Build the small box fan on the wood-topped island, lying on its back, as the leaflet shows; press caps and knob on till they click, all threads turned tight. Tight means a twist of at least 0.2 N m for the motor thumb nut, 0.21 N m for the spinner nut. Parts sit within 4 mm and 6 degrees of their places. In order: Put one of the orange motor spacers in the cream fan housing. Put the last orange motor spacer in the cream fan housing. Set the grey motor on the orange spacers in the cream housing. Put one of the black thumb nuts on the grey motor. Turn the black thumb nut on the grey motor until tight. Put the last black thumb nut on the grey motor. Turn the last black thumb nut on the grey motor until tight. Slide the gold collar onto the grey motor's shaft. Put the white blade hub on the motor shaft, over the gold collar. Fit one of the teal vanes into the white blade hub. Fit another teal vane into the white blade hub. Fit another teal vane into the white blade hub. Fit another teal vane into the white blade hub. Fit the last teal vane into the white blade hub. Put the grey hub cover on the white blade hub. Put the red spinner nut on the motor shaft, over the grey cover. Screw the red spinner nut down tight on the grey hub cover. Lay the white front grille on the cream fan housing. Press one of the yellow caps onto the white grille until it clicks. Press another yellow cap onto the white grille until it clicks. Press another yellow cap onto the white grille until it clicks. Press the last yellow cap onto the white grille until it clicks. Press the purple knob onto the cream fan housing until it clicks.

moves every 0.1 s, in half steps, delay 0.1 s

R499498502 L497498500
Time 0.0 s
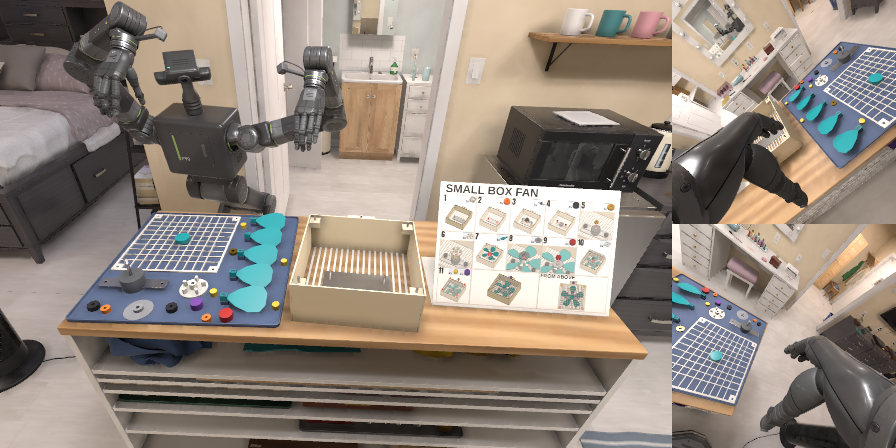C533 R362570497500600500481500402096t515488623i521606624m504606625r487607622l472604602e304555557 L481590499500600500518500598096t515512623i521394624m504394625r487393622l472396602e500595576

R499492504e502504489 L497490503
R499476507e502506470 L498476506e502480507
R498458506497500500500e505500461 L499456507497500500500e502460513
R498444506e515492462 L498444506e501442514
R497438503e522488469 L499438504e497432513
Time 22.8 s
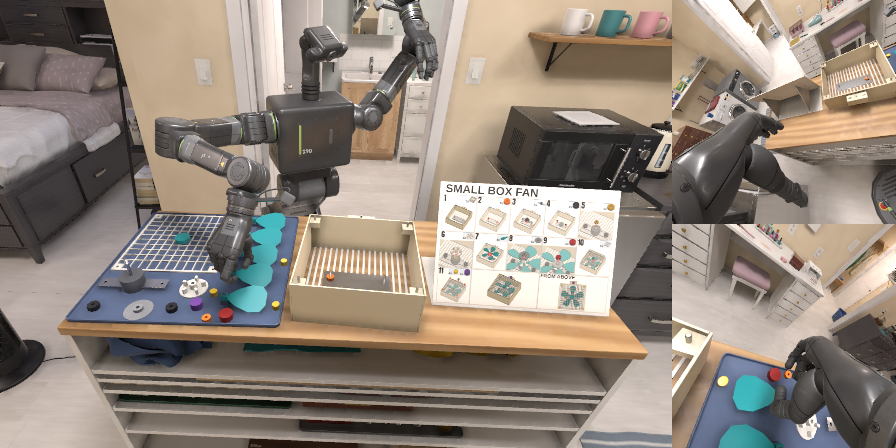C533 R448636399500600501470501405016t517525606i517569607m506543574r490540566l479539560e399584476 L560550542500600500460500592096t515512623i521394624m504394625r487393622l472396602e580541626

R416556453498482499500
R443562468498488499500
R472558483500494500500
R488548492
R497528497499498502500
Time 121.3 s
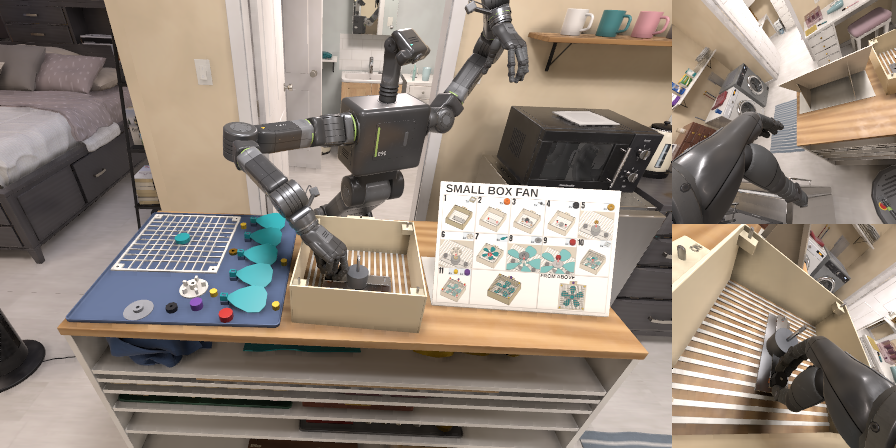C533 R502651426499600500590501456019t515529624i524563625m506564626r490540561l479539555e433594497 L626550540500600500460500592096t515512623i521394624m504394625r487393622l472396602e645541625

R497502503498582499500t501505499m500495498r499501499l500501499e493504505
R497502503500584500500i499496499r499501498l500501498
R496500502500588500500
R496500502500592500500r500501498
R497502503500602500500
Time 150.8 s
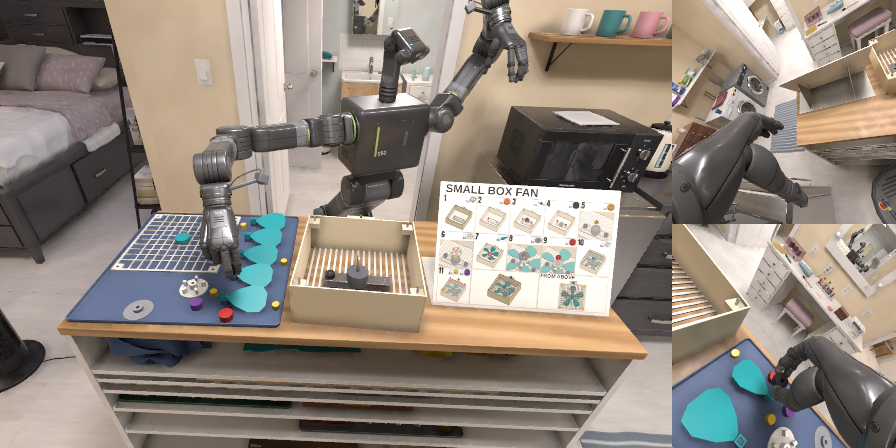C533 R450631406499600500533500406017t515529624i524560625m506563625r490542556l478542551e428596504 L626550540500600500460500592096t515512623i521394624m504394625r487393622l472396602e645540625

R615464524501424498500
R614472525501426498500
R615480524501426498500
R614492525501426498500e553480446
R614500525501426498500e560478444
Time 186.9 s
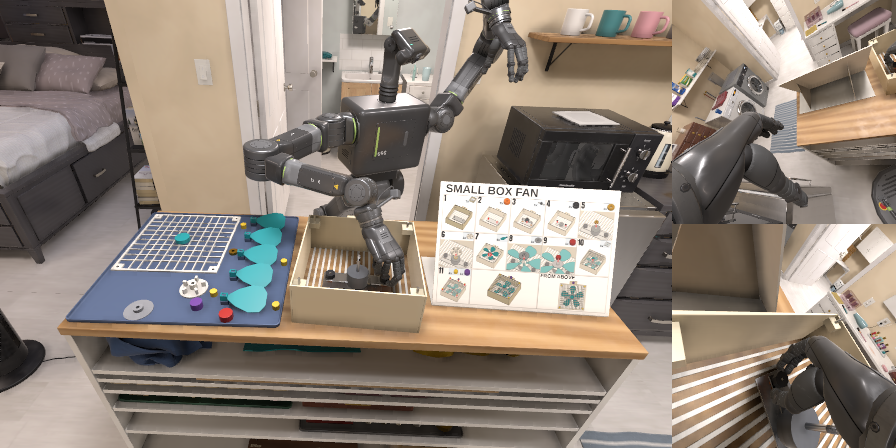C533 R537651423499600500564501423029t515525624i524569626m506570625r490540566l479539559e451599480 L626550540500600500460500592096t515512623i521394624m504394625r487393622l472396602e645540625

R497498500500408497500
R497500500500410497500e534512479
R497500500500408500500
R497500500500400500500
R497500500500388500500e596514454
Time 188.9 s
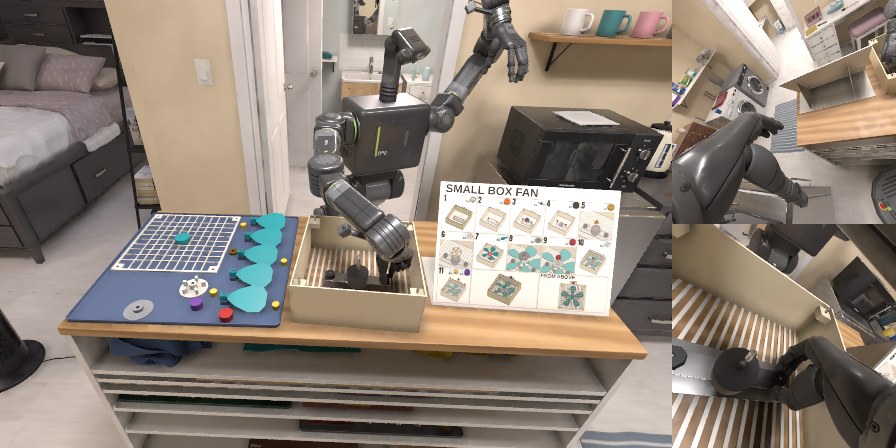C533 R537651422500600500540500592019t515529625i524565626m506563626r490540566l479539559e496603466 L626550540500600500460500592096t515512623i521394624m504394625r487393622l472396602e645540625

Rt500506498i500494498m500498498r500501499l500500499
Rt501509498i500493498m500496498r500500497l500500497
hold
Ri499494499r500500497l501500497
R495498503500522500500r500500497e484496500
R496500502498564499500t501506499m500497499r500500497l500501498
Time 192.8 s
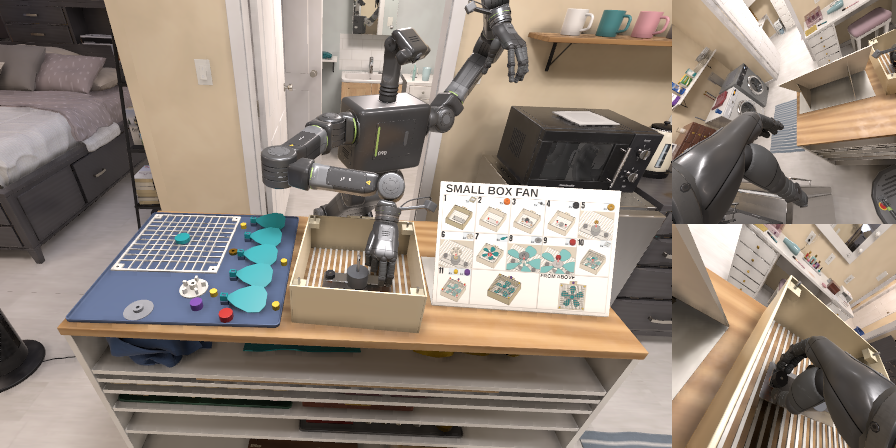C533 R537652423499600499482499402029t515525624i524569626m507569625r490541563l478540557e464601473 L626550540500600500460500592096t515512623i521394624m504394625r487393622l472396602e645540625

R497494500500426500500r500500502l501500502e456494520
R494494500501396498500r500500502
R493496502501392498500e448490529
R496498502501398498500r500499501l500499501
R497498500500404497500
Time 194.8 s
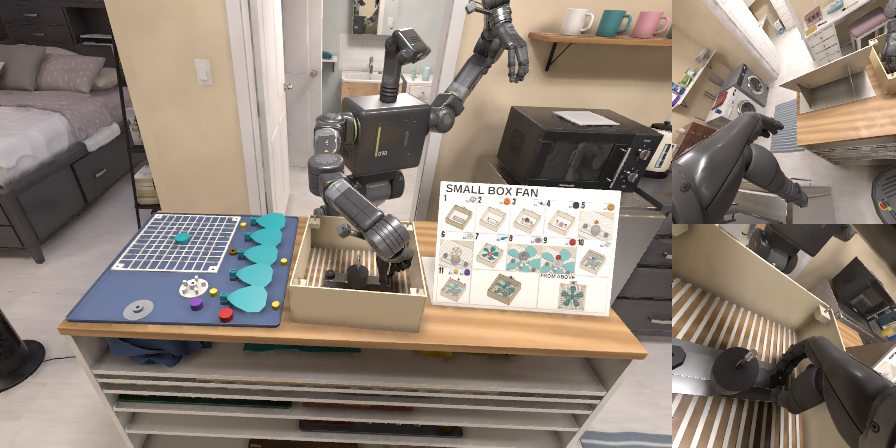C533 R537651422500600500540499591029t515525624i524569626m507569625r490540566l478539560e495602466 L626550540500600500460500592096t515512623i521394624m504394625r487393622l472396602e645540625

hold
R497500503
R497500503500500500500
hold
Rt500502500i500496499m500498500
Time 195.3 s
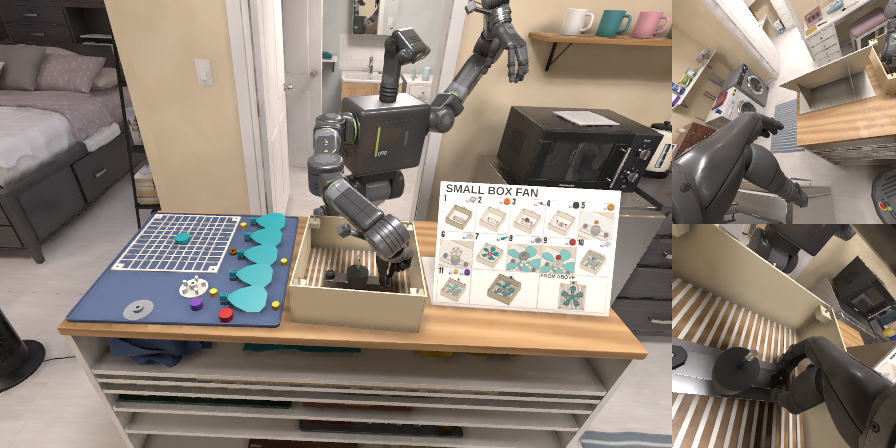C533 R537651422500600500540500592029t515525624i524569626m507569625r490540566l478539560e495602466 L626550540500600500460500592096t515512623i521394624m504394625r487393622l472396602e645540625

Rt500504500i500493499m500495500
R495498503t500504500i500494500
Rt500504500i500496500m500495500
R495498503500504500500t500504500i499501500m500495500
R495500503500542500500t501501500i499498500m500499500
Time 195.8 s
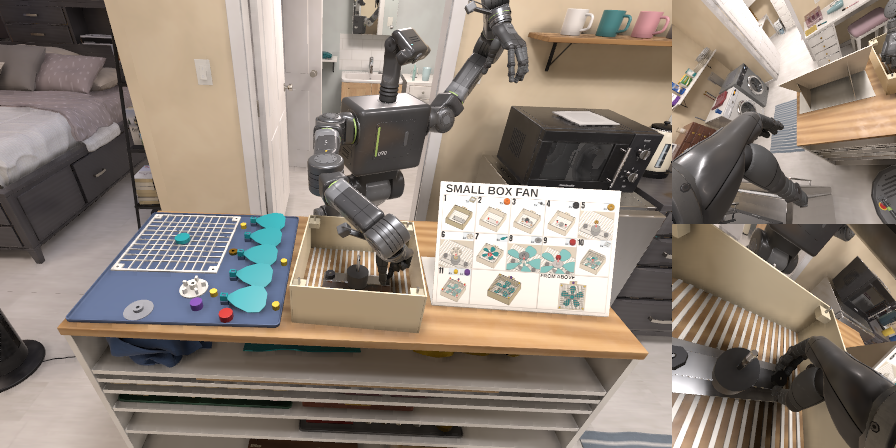C533 R537651422500600500540500591020t515529624i524564626m507564626r490540566l478539560e496602466 L626550540500600500460500592096t515512623i521394624m504394625r487393622l472396602e645540625

R496502502500586500500t501505499i499495499m500498499r500501499l501501499
R495500503498616499500t501504499r500500497l501500497e362510520
R495500503498624499500t501505498m499497498l501500497
R495500503500626497500t501505498m499496498r500500497
R497500503500622497500r500500497l500500498e396488542
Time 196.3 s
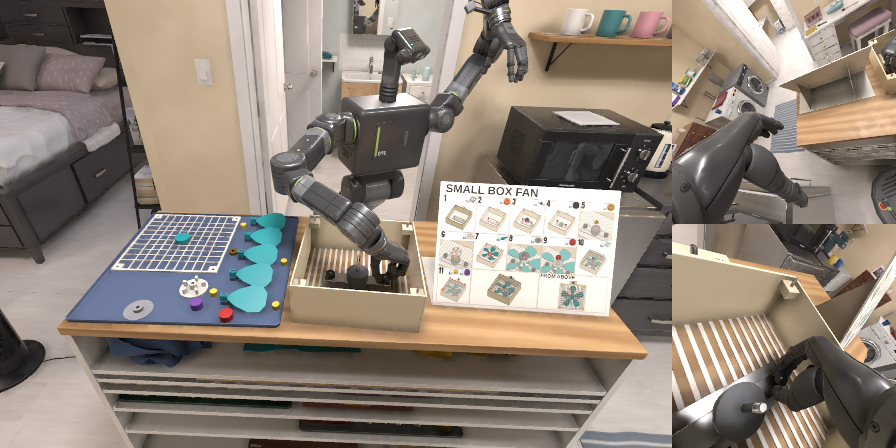C533 R536652422499600500592501538019t514530624i524564626m506565625r490540563l479539557e471604470 L626550540500600500460500592096t515512623i521394624m504394625r487393622l472396602e644540625

R497500503500612497500i499495499r500500497l500500498
R497498503500600497500r500500497l500501498e444468531
R497498503500592497500t502506499m500497499r500501498l501501498
R497500503498588499500
R497500503498586499500r500501498l500501499
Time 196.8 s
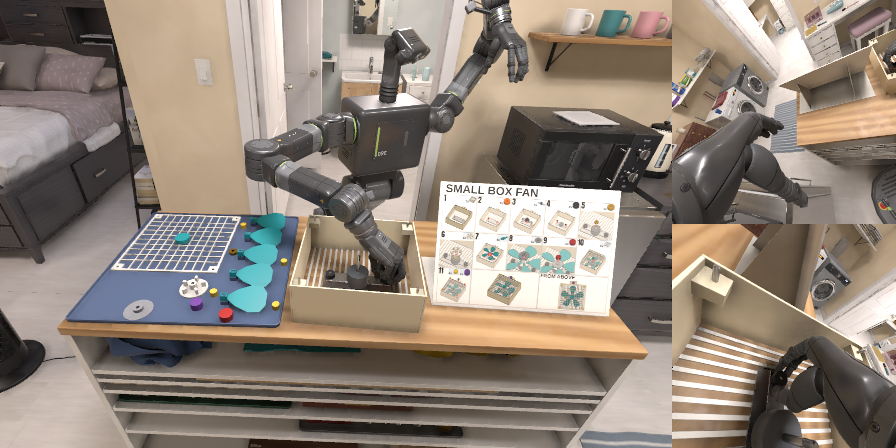C533 R536652423499600501589501454019t514529624i524563626m506564625r490541559l479540554e452599479 L626550540500600500460500592096t515512623i521394624m504394625r487393622l472396602e645540625

R496500505499588502500e507502495
R497500503499596502500e526524483
R497500503497604500500t501505499r499501499l500501499
R499500502498614499500
R499500502500618500500
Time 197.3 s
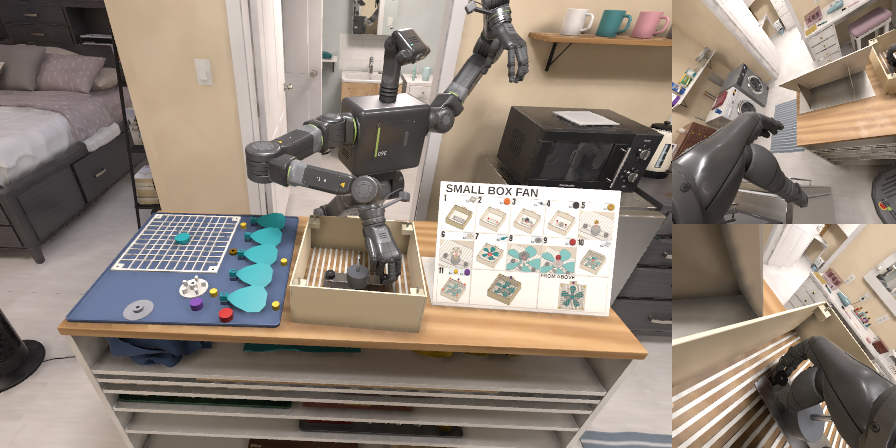C533 R536651423500600500530500405019t515530624i524564626m506565625r490542557l478541552e453600479 L626550540500600500460500592096t515512623i521394624m504394625r487393622l472396602e645540625

R499500502499588502500
R497500503499544502500
R496500502499512502500
hold
hold
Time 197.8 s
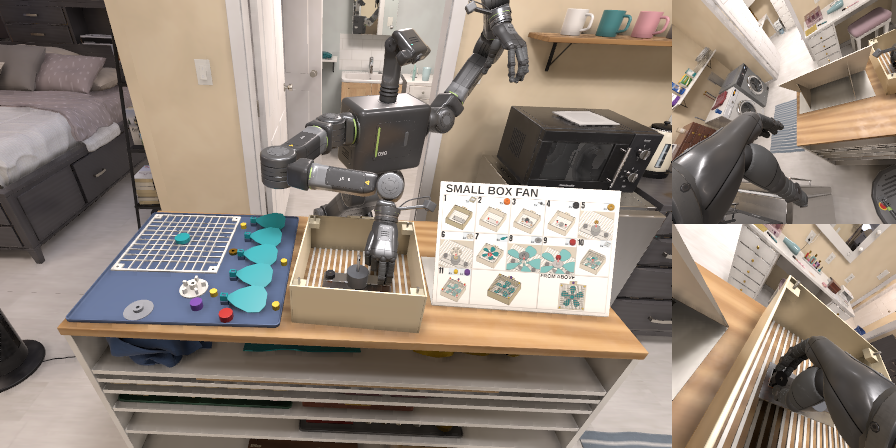C533 R537651423500600499481499402019t514530624i524563626m506564625r490542557l478542552e464601473 L626550540500600500460500592096t515512623i521394624m504394625r487393622l472396602e644540625

Rt501503499i500498499m500498499
Rt500501500i500499500m500499500
Rt500499500i500501500m500501500
Rt500498500i500502500m500502500
Rt500498500i500502500m500503500
Rt500497500i500503500m500503500
Ri499503500
Ri499504500r500500502l500499502
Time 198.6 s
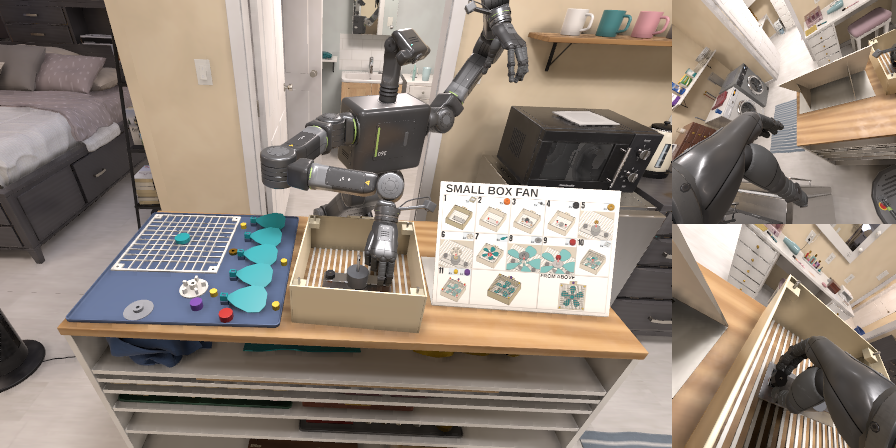C533 R536652423499600499481499402026t514526624i524567626m506568625r490542557l478542552e464601473 L626550540500600500460500592096t515512623i521394624m504394625r487393622l472396602e644540625

Ri500502500m500501500l500498504
Rr500499506l500500503
Rr500500504l501499504
Rt501499500r500500503l501499503
R499498502500482500500r500500502l501499503
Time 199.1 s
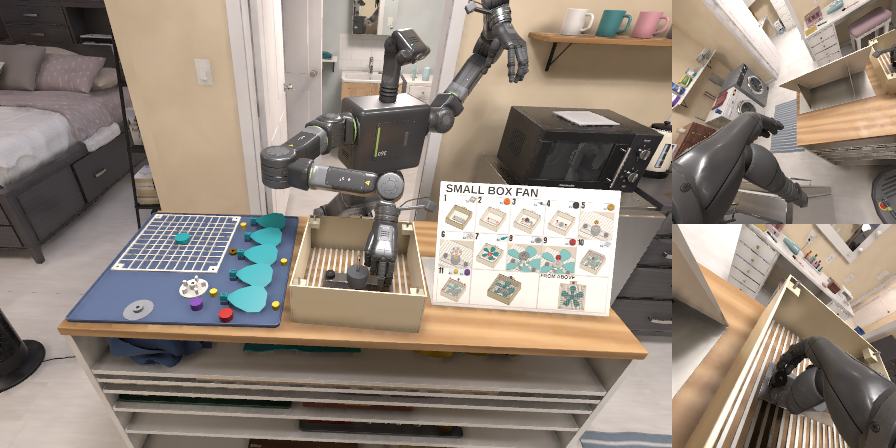C533 R537652423499600499481499402029t514525624i524570626m506569625r490541563l478540557e464601473 L626550540500600500460500592096t515512623i521394624m504394625r487393622l472396602e645540625

R499496502501440498500r500500502
R496494502501404498500r500500502e444496528
R494494500500390500500r500499501l500500501
R494496500498390499500r500499501e460490524
R497498500500398497500
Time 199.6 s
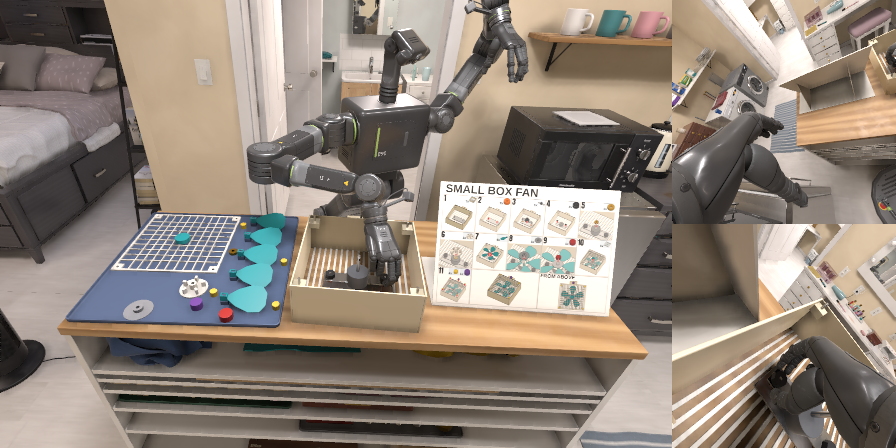C533 R537651423499600500541501409030t515524624i524570626m506569625r490541565l479539559e454601478 L626550540500600500460500592096t515512623i521394624m504394625r487393622l472396602e644541625

R497498500500406497500
R497500500500410497500
R496498499500410497500
R497500500500408497500e541510475
R497500500500402500500
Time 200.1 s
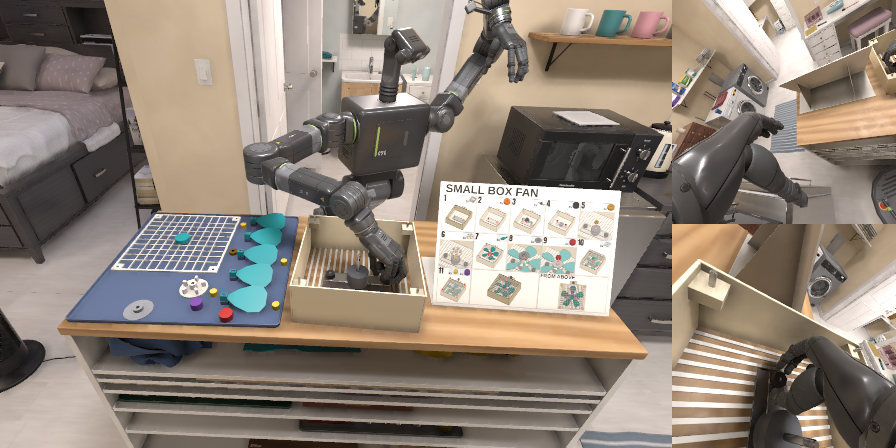C533 R536651423500600500593500464030t515524624i524570626m506569625r490540566l478539560e451602480 L626550540500600500460500592096t515512623i521394624m504394625r487393622l472396602e645540625

R498500499500392500500
R500500500500384500500
R499500502500378497500e630502449
R499502502500376500500
R497502500500374500500
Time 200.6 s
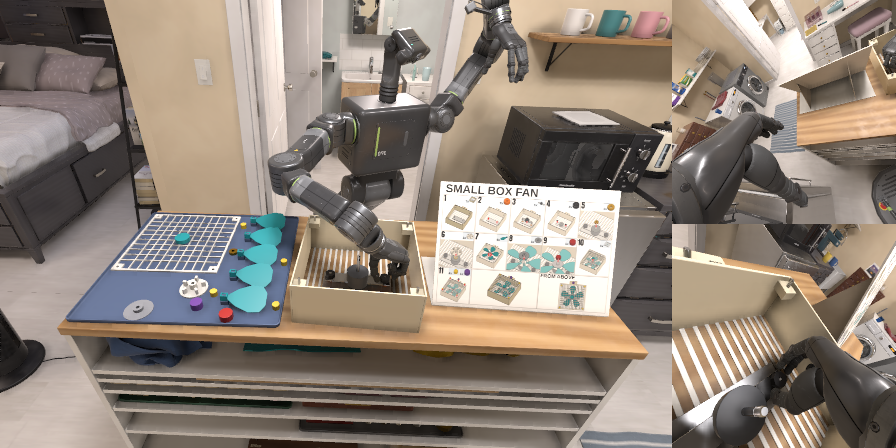C533 R537651422501600500579500561030t515524624i524570626m506569625r490540566l478539560e476604469 L626550540500600500460500592096t515512623i521394624m504394625r487393622l472396602e645541625

R497504503499390502500
R498502506500432503500
R496500505500474503500
hold
hold
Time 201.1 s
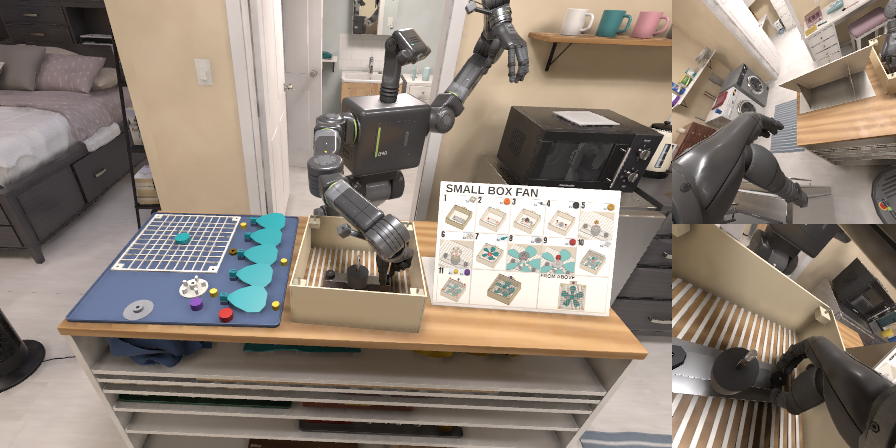C533 R537651422501600501540499592030t515524624i524570626m506569625r490540566l478539560e495603466 L626550540500600500460500592096t515512623i521394624m504394625r487393622l472396602e644540625

hold
hold
Rt500503500i500493499m500495500
Rt500504500
R495498503i500493500m500495500
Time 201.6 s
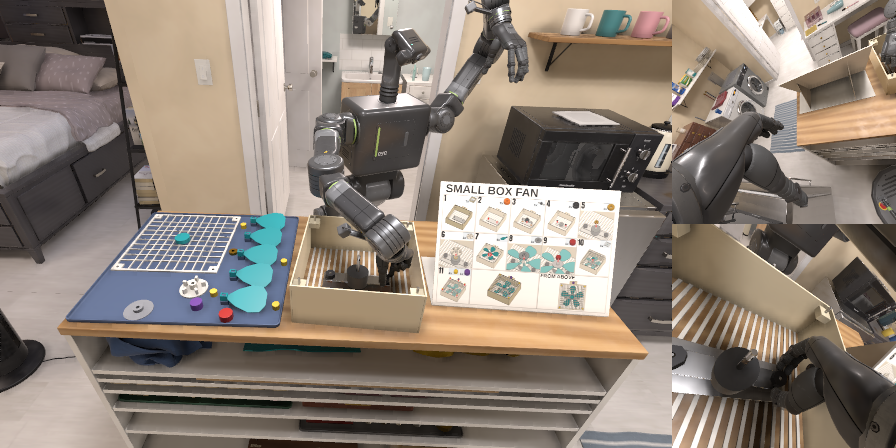C533 R537651422500600500540500592025t515526624i524566626m506567626r490540566l478539560e496603466 L626550540500600500460500592096t515512623i521394624m504394625r487393622l472396602e644540625

Rt500503500i499500500m500495500
Rt500503501m500495500
Rt500503500i500500499m500499499
Rt500505500m500500499
Rt500503499i500496499m500496498
R496500505t500505498i499494499m500493498r500500497l501500497
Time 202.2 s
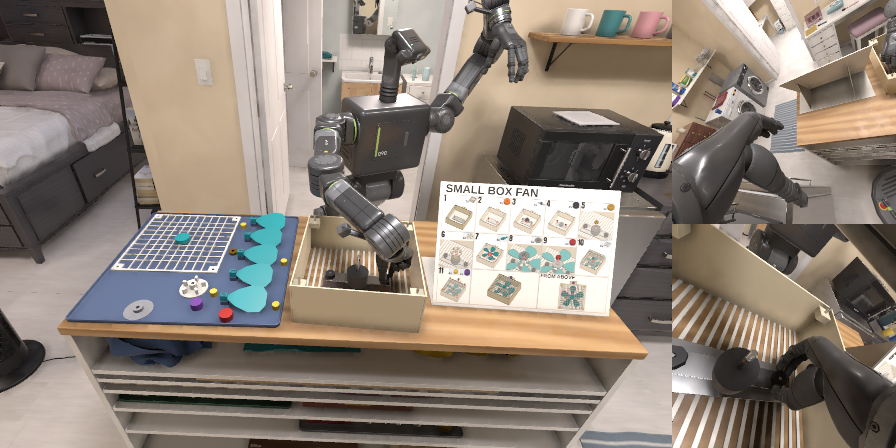C533 R537651422500600500540500592019t515531625i524566626m506564626r490540566l478539560e496603466 L626550540500600500460500592096t515512623i521394624m504394625r487393622l472396602e644540625

Rt500503499
Rt500505499m500495499r500500497
Rr500500497l500500498
R496500502500518500500t501507498l500500498
R496502502500560500500m500495498r500500497l500500498e435504504
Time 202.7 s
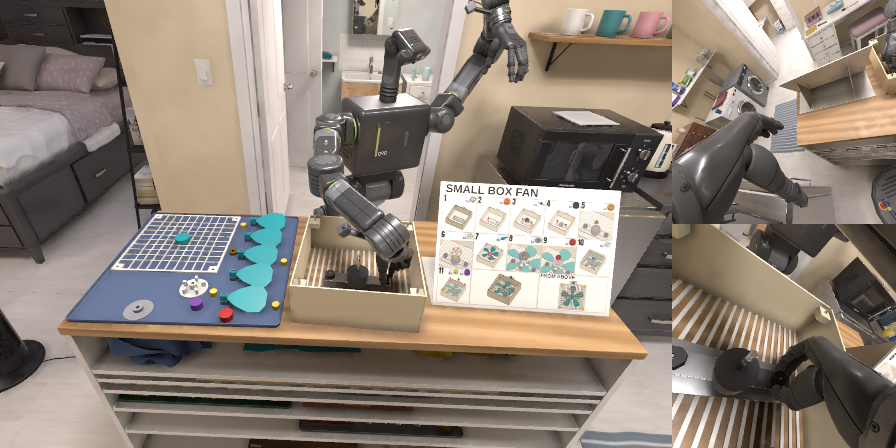C533 R537651422500600500541500591018t515530624i524565626m506562626r490540561l479539556e496603466 L626550540500600500460500592096t515512623i521394624m504394625r487393622l472396602e644540625

R496502502498600499500l501501498
R495500503498620499500r500501498
R493500505498624499500e368508536
R495500503500626497500r500501499l500501499e381494542
R496500505500620497500
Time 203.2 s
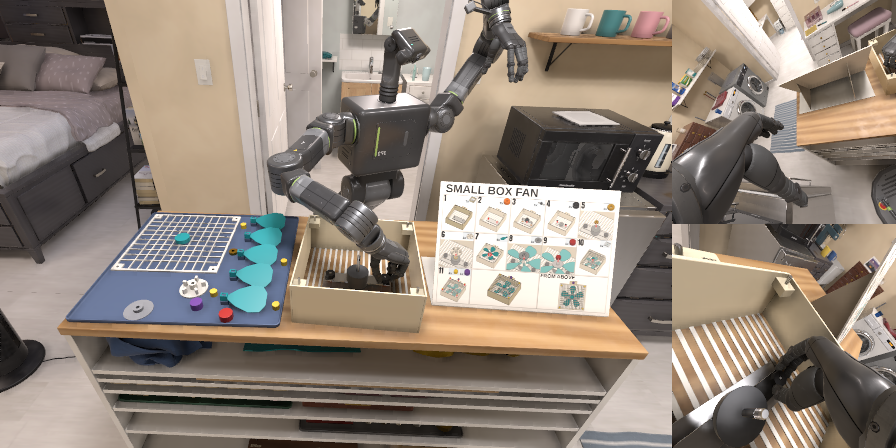C533 R537651422499600499598501521018t515530624i524565626m506562626r490541559l479541553e463604473 L626550540500600500460500592096t515512623i521394624m504394625r487393622l472396602e645540625

R496500505500608497500
R496500505500596497500r500501499l500500499
R496500505500590497500
R498500506500590497500e488476508
R498502506498588499500
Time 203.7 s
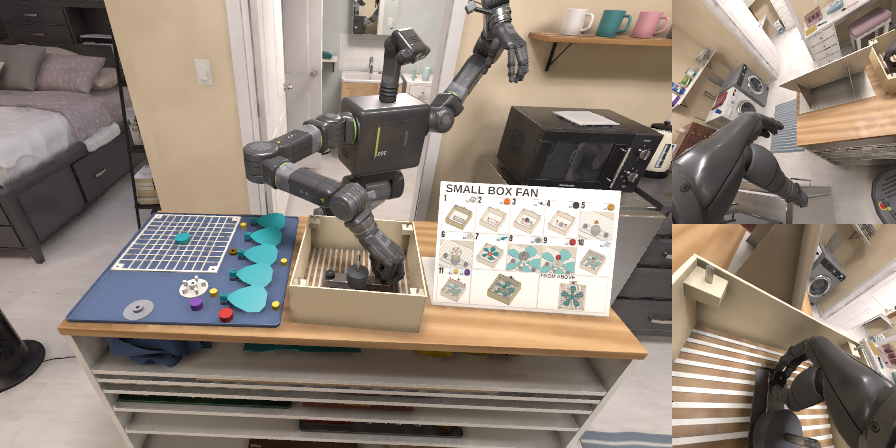C533 R536651422499600500586500449018t514530624i524564626m506562626r490542558l478541552e451601480 L626550540500600500460500592096t515512623i521394624m504394625r487393622l472396602e645540625

R500502506500590500500e518512489
R499502504500600500500t503507499e535540478
R499502504500608500500
R500502503497618500500
R500500503497608500500
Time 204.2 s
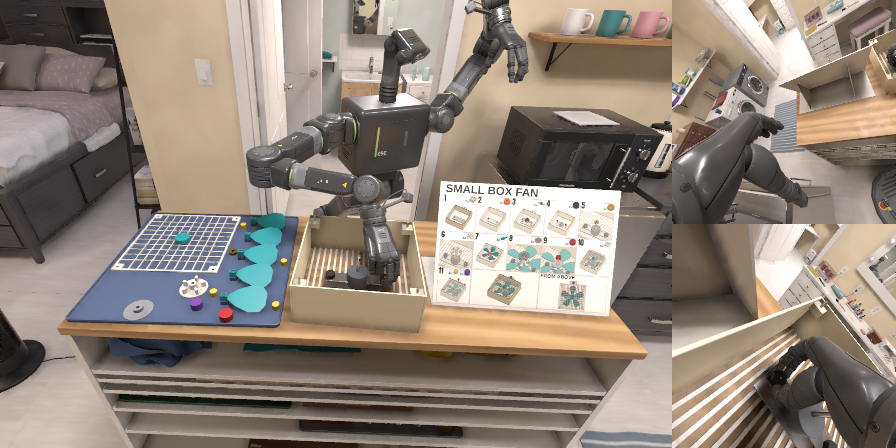C533 R536651423500600500522500403018t515531624i524565626m506562626r490542558l478541552e454604478 L626550540500600500460500592096t515512623i521394624m504394625r487393622l472396602e645540625

R500500503499570502500
hold
R499500502500506500500
hold
Rt503505499i499497499m500497499
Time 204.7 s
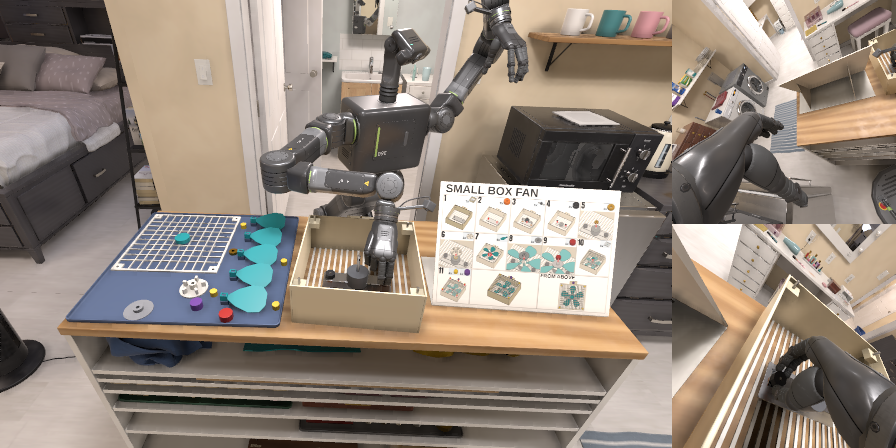C533 R536651423500600499482499402018t515530624i524564626m506562626r490542558l478541552e464605473 L626550540500600500460500592096t515512623i521394624m504394625r487393622l472396602e645540625

Rt501502500i500499500m500499500
Rt500499500i500501500m500501500
hold
Rt500498500i500502500m500502500
Rt500498500i500502500m500502500
Rt500496500i500504500m500504500
Ri500503500m500506499r500498503l500499503
Ri500501500r500497504
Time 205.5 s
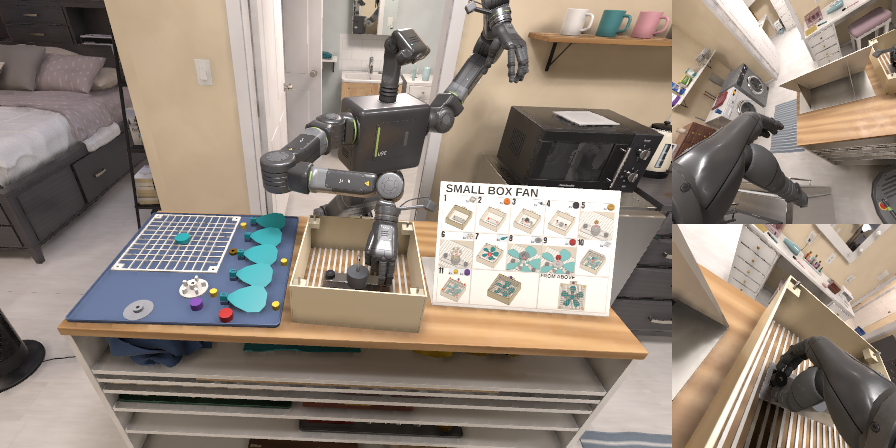C533 R537651423500600499482499402025t514527625i524568626m506566626r490542558l478541552e464605473 L626550540500600500460500592096t515512623i521394624m504394625r487393622l472396602e645540625

Rt501499500m500502500r500499506
Rl500500502
Rm500499500r500501503
Rr500500502l500500502
R496498502500468500500
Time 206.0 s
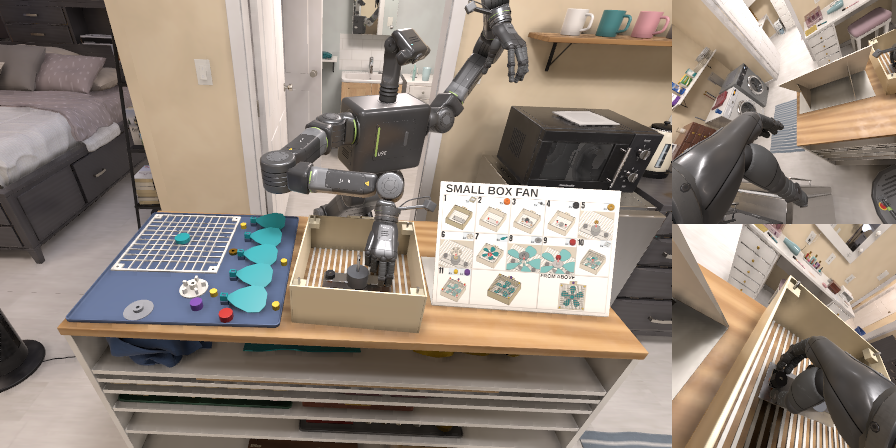C533 R537651423500600499482499402030t515524625i524569626m506569625r490540564l478540556e464605473 L626550540500600500460500592096t515512623i521394624m504394625r487393622l472396602e645540625

R499496502502422501500r500500501l500500502
R496494502500394500500l501499502
R496496502498390499500l501499502e448488529
R494498500500394497500
R497496500500400497500
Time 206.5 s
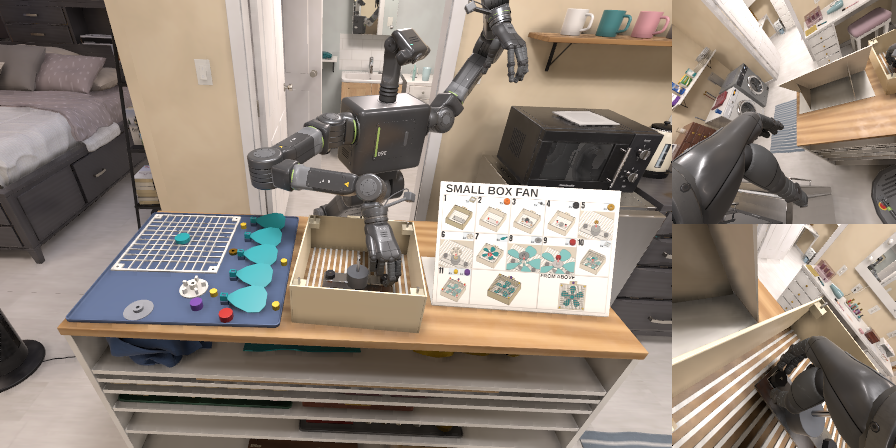C533 R537651423499600500539500408029t515524625i524569626m506569625r490540566l479539559e453604479 L626550540500600500460500592096t515512623i521394624m504394625r487393622l472396602e645540625

R498498499500404497500
R498498499500406497500
R496500499500406497500
R497500500500406497500e550508470
R497500500500398500500
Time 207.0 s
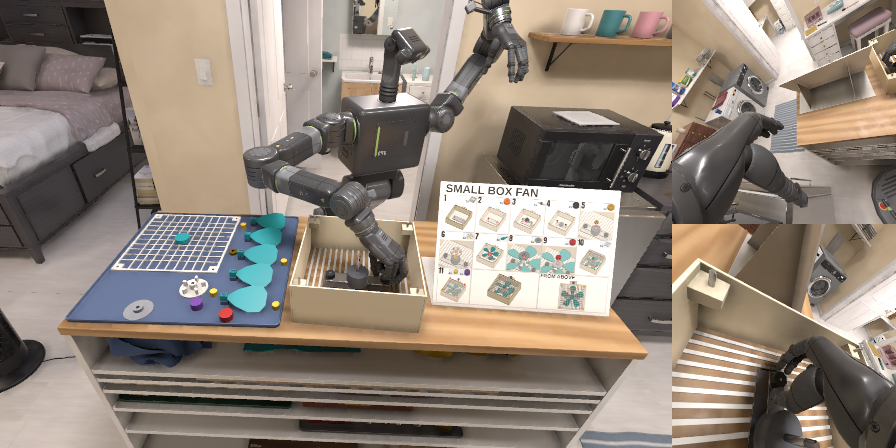C533 R537651423500600500593500464029t515524625i524569626m506569625r490540566l479539559e452605479 L626550540500600500460500592096t515512623i521394624m504394625r487393622l472396602e645540625

R498498499500388500500
R499498502500380500500e621504450
R499500502500376500500
R499502502500374500500
R499506502500376500500
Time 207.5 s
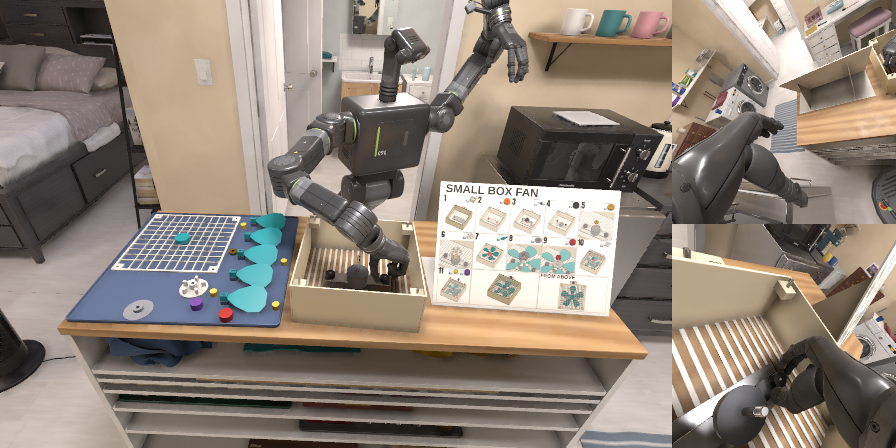C533 R537651422500600500579500561030t515524625i524569626m506569625r490540566l479539559e480606468 L626550540500600500460500592096t515512623i521394624m504394625r487393622l472396602e645540625

R499504504500412500500
R496500505500456503500
hold
hold
hold
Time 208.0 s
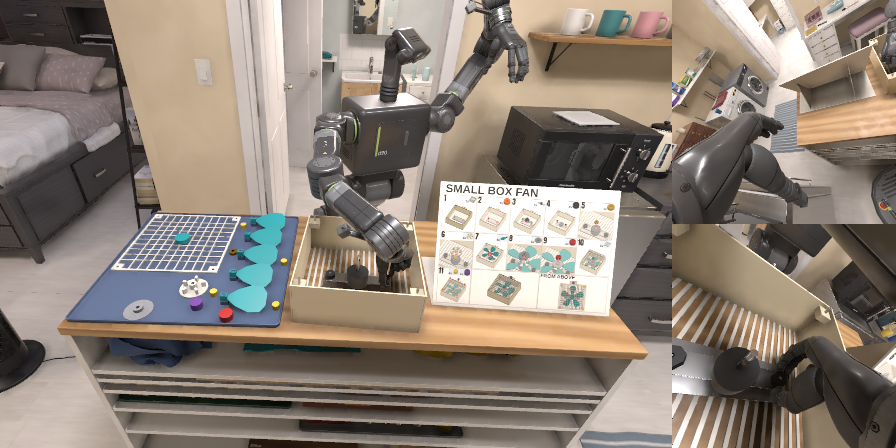C533 R537651422501600501540499592029t515524625i524569626m506569625r490540566l479539559e496604466 L626550540500600500460500592096t515512623i521394624m504394625r487393622l472396602e645540625

hold
Rt500503500i500497500m500498500
Rt500506500i500494500m500495500
R496498505t500506500i500494500m500495500
Rt500505500i500494500m500495500
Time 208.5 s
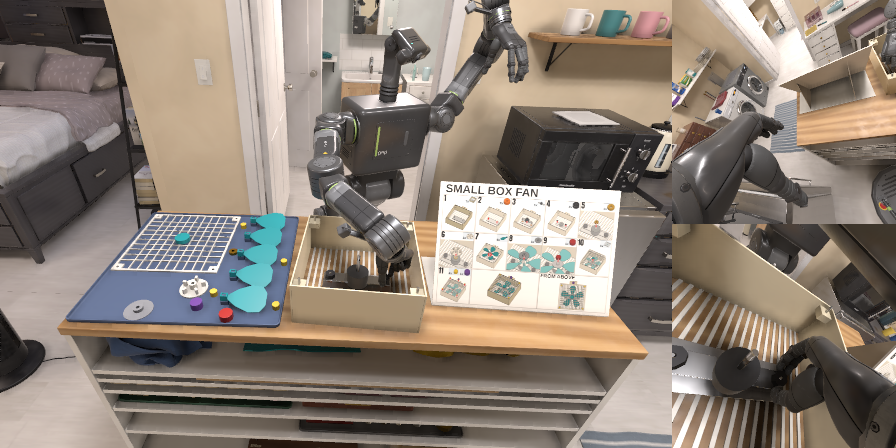C533 R537652422500600500540500592022t515528625i524565626m506566625r490540566l479539559e496604466 L626550540500600500460500592096t515512623i521394624m504394625r487393622l472396602e645540625

R497498503t500500499i500499500m500495500
Rt500504499i499496499m500499499
Rt500509498i499494498m500498498r500500498l500500498
Rm500497498r500500497
Rt501508498l501500497
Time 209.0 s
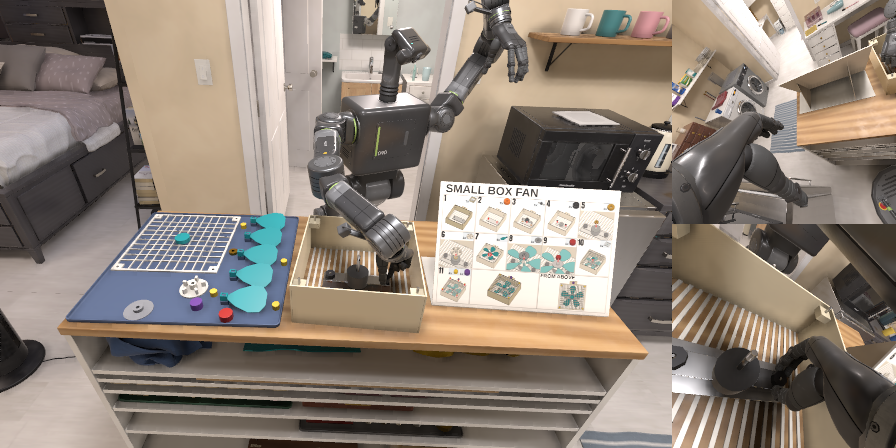C533 R537651422500600500540500592019t515530625i524564626m506564625r490540565l479539558e496604466 L626550540500600500460500592096t515512623i521394624m504394625r487393622l472396602e645540625

Rt501507498r500500497
R496500505498502499500r500500497l501500498
R496500505498536499500l500500498e459500498
R497500503500582500500r499500497l500500498
R495500503501616498500
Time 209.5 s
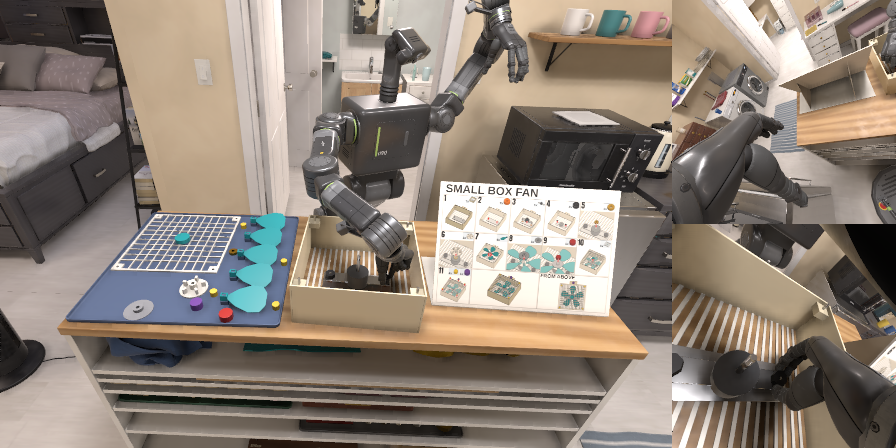C533 R537651422499600499553501585019t515530624i524564626m507564625r491540561l479539555e493604466 L626550540500600500460500592096t515512623i521394624m504394625r487393622l472396602e645540625

R495500503500624497500r500501498l500501498
R496500505500624497500e374506541
R497500503500622497500
R497500503500616497500t503508498r499501499l500501499
R497500503498604496500
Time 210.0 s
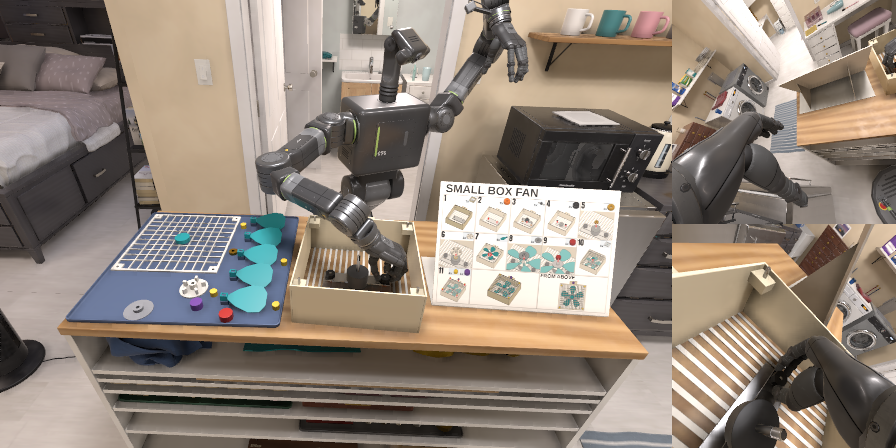C533 R536652423499600500600501492019t514530624i524563626m507564625r490541558l479540552e457606477 L626550540500600500460500592096t515512623i521394624m504394625r487393622l472396602e645540625

R497500503500596497500e464478519
R497500503500592497500
R499500504498590499500
R499500504498592499500e512502492
R500500503500598500500e530524481
